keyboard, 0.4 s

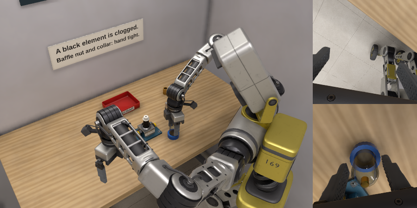R 84 998 1005, 0 100 0, 34 0 -94, 54. L -126 791 627, 0 100 0, 53 0 85, 110. Base. Camera 1047, 0 65 76, 100 -1 0

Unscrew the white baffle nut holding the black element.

R> r29 e18
